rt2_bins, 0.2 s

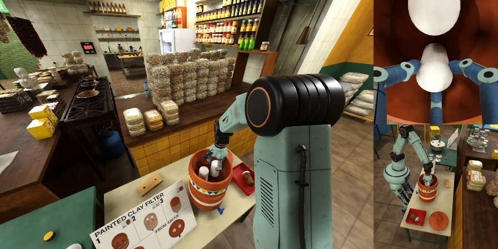R 403 -146 302, 0 0 -100, 92 -38 0, 44, tips 0 -32 146, 24 14 146, -25 16 146. Base. Camera 52 176 889, 76 -31 -58, -38 -92 0

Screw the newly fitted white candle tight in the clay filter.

0 127 128 128 126 128 42 203 128 128 128 128 128 128 128 128 128 128 128 128
